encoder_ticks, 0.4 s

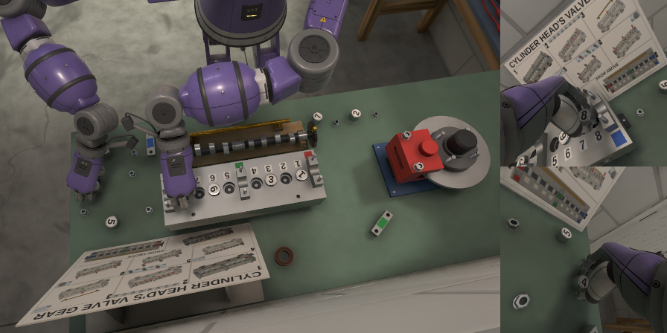R joints 30 86 -40 115 27 -64 77, 384 -478 25, -12 -22 -97, 87 -50 0, 23, tips 14 29 124, 23 66 125, 6 66 125, -11 43 56. L joints 103 -20 -94 68 46 -86 90, 473 -244 130, 1 0 -100, -100 1 -1, 22, tips 15 -28 124, 24 -65 125, 6 -66 125, -10 -42 56. Torso joints 470. Base. Camera 720 -148 868, -35 9 -93, 18 98 3
2391,3031,1589,3360,2361,1324,2922,23,14,29,124,23,66,125,6,66,125,-11,43,56,3222,1817,981,2817,2571,1070,3078,22,15,-28,124,24,-65,125,6,-66,125,-10,-42,56,470,0,0,2048

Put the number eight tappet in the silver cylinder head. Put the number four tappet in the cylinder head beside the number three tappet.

2390,3031,1588,3359,2360,1324,2921,8,15,47,119,22,57,122,6,57,121,-10,43,56,3211,1816,981,2817,2561,1071,3079,8,16,-47,119,23,-56,122,6,-57,122,-10,-42,57,470,0,0,2048
